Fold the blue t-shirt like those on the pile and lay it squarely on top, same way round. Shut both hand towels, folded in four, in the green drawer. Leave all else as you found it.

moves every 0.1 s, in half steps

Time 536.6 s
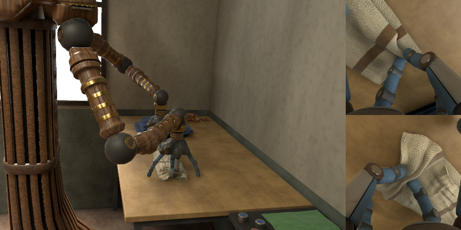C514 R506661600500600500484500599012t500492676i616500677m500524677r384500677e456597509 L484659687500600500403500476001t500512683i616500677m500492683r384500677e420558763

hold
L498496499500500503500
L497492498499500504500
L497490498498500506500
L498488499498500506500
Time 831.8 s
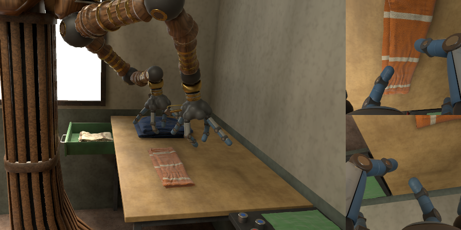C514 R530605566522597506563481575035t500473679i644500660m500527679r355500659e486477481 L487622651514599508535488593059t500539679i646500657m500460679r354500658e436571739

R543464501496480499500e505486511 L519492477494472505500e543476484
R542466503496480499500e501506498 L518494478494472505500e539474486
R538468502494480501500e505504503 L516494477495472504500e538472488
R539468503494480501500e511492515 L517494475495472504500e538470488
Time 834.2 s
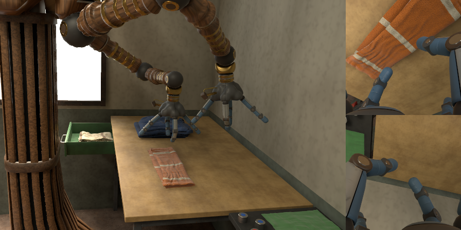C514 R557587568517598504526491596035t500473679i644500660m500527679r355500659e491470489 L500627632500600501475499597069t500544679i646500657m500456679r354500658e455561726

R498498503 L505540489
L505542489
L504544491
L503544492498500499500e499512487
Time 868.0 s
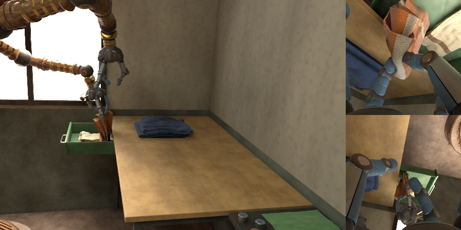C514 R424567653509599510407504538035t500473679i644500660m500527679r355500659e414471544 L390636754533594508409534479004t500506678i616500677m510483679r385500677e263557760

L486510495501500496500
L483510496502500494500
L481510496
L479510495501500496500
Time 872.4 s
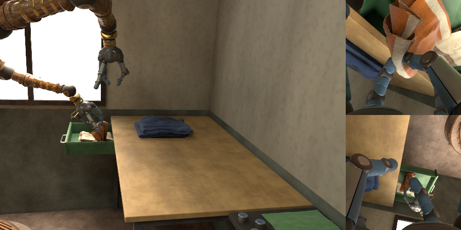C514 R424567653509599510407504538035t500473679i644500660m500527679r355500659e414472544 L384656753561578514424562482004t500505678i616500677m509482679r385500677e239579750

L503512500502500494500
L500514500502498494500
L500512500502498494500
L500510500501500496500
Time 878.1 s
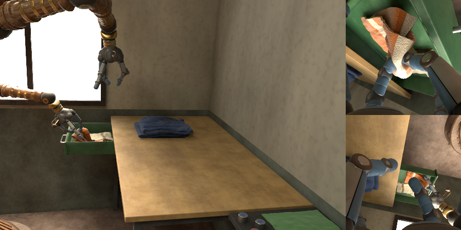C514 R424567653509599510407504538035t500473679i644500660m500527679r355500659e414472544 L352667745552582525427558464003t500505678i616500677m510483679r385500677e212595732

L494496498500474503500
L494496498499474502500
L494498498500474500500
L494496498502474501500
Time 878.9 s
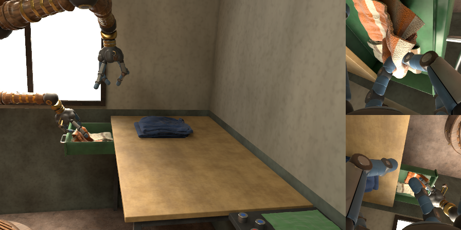C514 R424567653509599510407504538035t500473679i644500660m500527679r355500659e414472544 L350666745537583542446556437002t500506678i616500677m512484678r385500677e219605716

L497496498500482500500
L496496499502484501500
hold
hold
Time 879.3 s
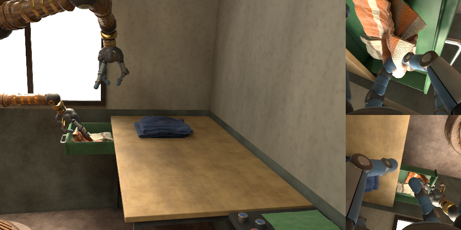C514 R424567653509599510407504538035t500473679i644500660m500527679r355500659e414472544 L349666745531583546452555432002t500506678i616500677m512484678r385500677e222607711

hold
hold
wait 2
L494500498501498498500
L491502496502498497500
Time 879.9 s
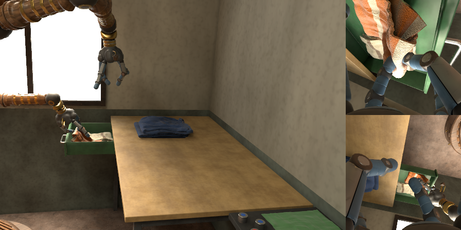C514 R424567653509599510407504538035t500473679i644500660m500527679r355500659e414472544 L349666745532583546452556432002t500506678i616500677m512484678r385500677e222607711

L488502496502498497500
L486502495502498497500
L486504495504498498500
L486506495504496498500
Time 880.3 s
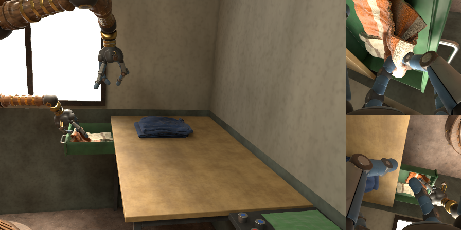C514 R424567653509599510407504538035t500473679i644500660m500527679r355500659e414472544 L347667744533581549455559433002t500505678i616500677m512484678r385500677e219607711

L486506495502496497500
L485504497502498497500
L488504496504498498500
L490502498504498498500
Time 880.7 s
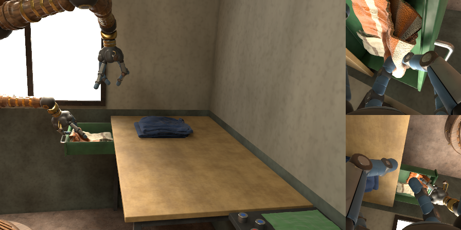C514 R424567653509599510407504538035t500473679i644500660m500527679r355500659e414472544 L344668743533579551457561433002t500505678i616500677m513484678r385500677e217607711

L492500497
hold
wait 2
L497500500t500491494i503500498m488517490r497500498
Lt500505499i514500492m488504496r485500492
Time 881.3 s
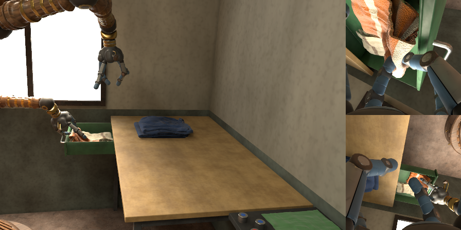C514 R424567653509599510407504538035t500473679i644500660m500527679r355500659e415472544 L344669743534579552457562434002t500506678i617500677m512484678r383500677e216607711

Lt500520502i517500491m489489500r476500485
Lt500523501i522500486m489483502r478500486
Lt500523500i518500487m493481503r484500489
Lt500522501i513500489m497489502r490500493
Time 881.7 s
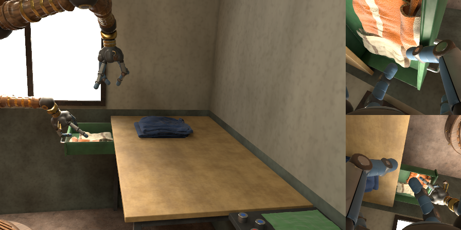C514 R424567653509599510407504538035t500473679i644500660m500527679r355500659e415472544 L344668743534578552458562434033t500522674i640500662m500469679r358500661e216607711

Lt500522504m499496501r494500495
Lt500521506i504500497m501500500
Lt500522508
Lt500522509r497500497
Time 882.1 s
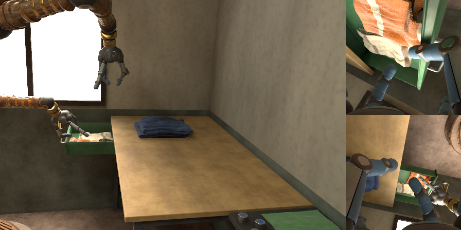C514 R424567653509599510407504538035t500473679i644500660m500527679r355500659e415472545 L344667744534579552458562434039t500526673i647500657m500467679r356500660e216607711

Lt500524509
Lt500525510
Lt500526510
Lt500527510
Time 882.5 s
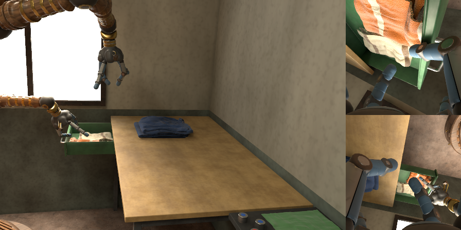C514 R424567653509599511407504538035t500473679i644500660m500527679r355500659e415472545 L344667744534579552458562434040t500527675i646500657m500467679r356500660e216607711

Lt500528510
Lt500528509
Lt500529509
Lt500530509
hold
Lt500531509
hold
Lt500531509
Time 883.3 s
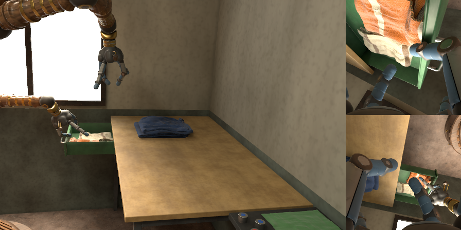C514 R424567653509599511407504538035t500473679i644500660m500527679r355500659e415472545 L344667744534579552458562433042t500529677i646500657m500467679r356500660e216607711

Lt500532509
hold
hold
Lt500533508
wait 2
L496496495499504502500t500533508
L501478496498508503500t500534508
L502474497497510505500
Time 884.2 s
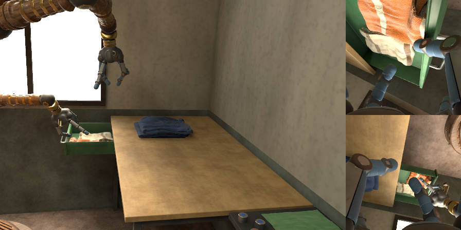C514 R424567653509599510407504538035t500473679i644500660m500527679r355500659e415472545 L345664744534579550456561434051t500538681i646500657m500467679r356500660e216607712

L504478498495512507500t500520504
L502480497494516508500t500511502
L502480497493518510500t500503501
L506484502493520510500t500495499
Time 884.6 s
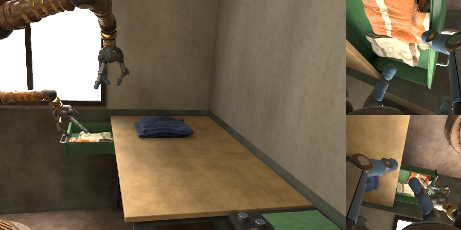C514 R424567653509599511407504538035t500473679i644500660m500527679r355500659e414472544 L347660743535583543446555437070t500556685i646500657m500467679r356500660e218605716

L511486505493522510500t500483496
L513488506493522510500t500480495
L514488505493522510500t500484495
L515488503491522509500t500491497
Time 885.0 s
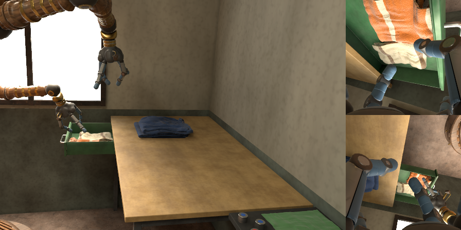C514 R424567653509599510407504538035t500473679i644500660m500527679r355500659e414472545 L350657744534588533432548445049t500536680i646500657m500467679r356500660e221601724

L514488505491522509500
L514490505493522510500
L514492505494522508500
L514494505493520507500
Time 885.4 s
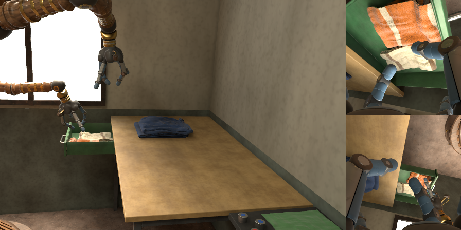C514 R424567653509599510407504538035t500473679i644500660m500527679r355500659e414472544 L353655745532592523420539455046t500533679i646500657m500467679r356500660e226596732

L514494505493520507500
L514494505494520508500
L512494504494518508500
L511496505494516508500
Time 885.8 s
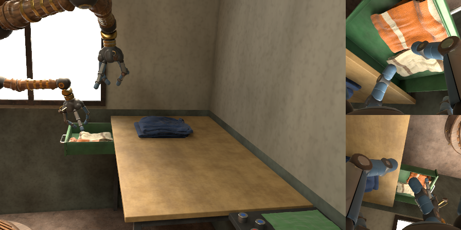C514 R424567653509599510407504538035t500473679i644500660m500527679r355500659e414472544 L357654745529595514412532465046t500533679i646500657m500467679r356500660e232591739

L511498505495516507500
L509498504494514505500
L508498503495512504500
L503498502498508503500
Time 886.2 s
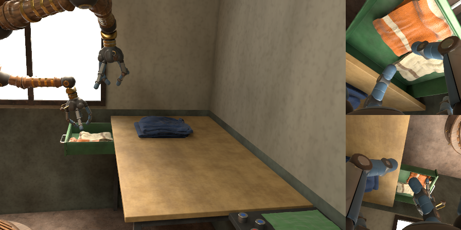C514 R424567653509599510407504538035t500473679i644500660m500527679r355500659e414472544 L360654746526596507407527474046t500533679i646500657m500467679r356500660e237587743

hold
hold
L497498500
Lt500499500i499500501r497500497
Lt500489500i485499512m500501502r510500508
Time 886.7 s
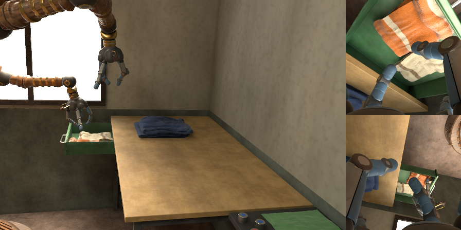C514 R424567653509599510407504538035t500473679i644500660m500527679r355500659e414472544 L360654746525597507407526475046t500533679i646500657m500467679r356500660e238586743

Lt500471498i450498529m499502506r547498527
Lt500450487i417496533m499495510r580497531
Lt500451481i406496521m499500508r590497521
Lt500466482i432497508m499503504r563498508
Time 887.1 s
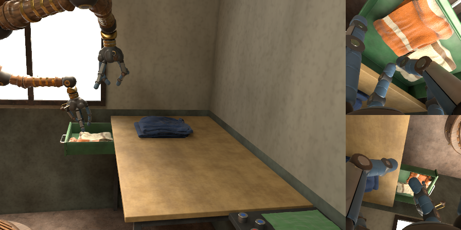C514 R424567653509599510407504538035t500473679i644500660m500527679r355500659e414472544 L360654746525597507407526475004t500487670i575496691m499463688r425497691e238586743

Li464498499r534499500
Lt500495497i484499498m500505499r516500498
Lt500501501i488501495m500507495r514501495
Lt500506505i488503481m501509482r515502481
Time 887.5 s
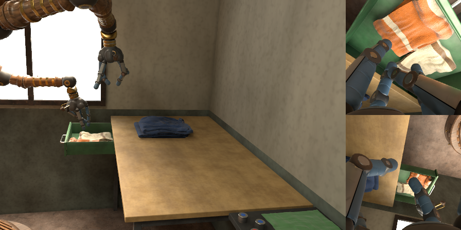C514 R424567653509599510407504538035t500473679i644500660m500527679r355500659e414472544 L360654746525597507407526475000t500474662i535495690m499468689r463497690e238586743

Lt500523515i493504459m501504460r510503459
Lt500526517i501504449m501499450r496503449
Lt500524516i510503464m501499459r489502461
Lt500513508i510501484m500497474
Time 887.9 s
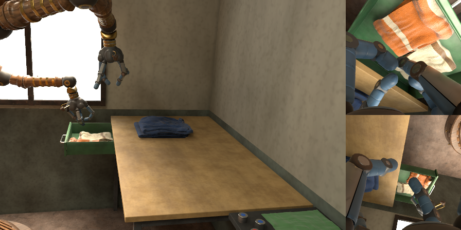C514 R424567653509599510407504538035t500473679i644500660m500527679r355500659e414472544 L360654746525597507407526475005t500496677i527500639m500472641r471500639e238586743

Lm500495492
Lt500502501i504500496m500497496r498500497
L497500500
L498510499e505496503
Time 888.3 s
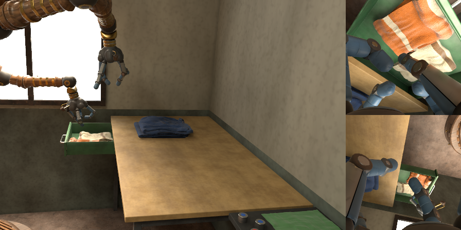C514 R424567653509599510407504538035t500473679i644500660m500527679r355500659e414472544 L360654746525597507407526475014t500500679i534500633m500466633r466500632e238586743

L500520500
L502524501
L502528501
L502532501501502498500
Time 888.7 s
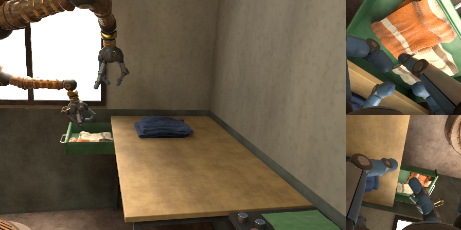C514 R424567653509599510407504538035t500473679i644500660m500527679r355500659e414472544 L361660746525597507406526475014t500500679i534500633m500466632r466500632e239587742

L500536500
L500538500
L503538500498502499500
L502536501
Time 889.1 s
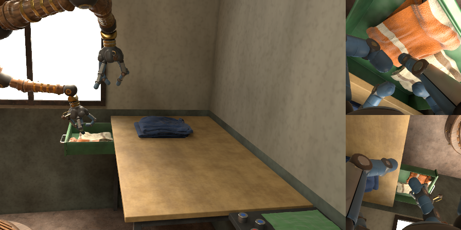C514 R424567653509599510407504538035t500473679i644500660m500527679r355500659e414472544 L361667746525597506406526477014t500500679i534500633m500466632r466500632e240589740

L502536501e512500496
L502534501
L502530501501502498500
L500526500
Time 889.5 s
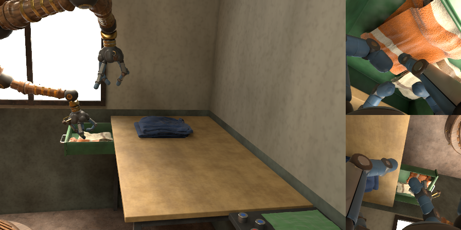C514 R424567653509599510407504538035t500473679i644500660m500527679r355500659e414472544 L363676747526596506406526478014t500500679i534500633m500466632r466500632e241590739

L498522499
L497512500
hold
L497498500
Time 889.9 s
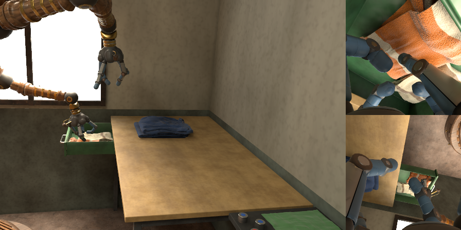C514 R424567653509599510407504538035t500473679i644500660m500527679r355500659e414472544 L363679747526596506406527478014t500500679i534500633m500466632r466500632e242590738

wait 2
L497502500
L497506500
L497506500
L497506500
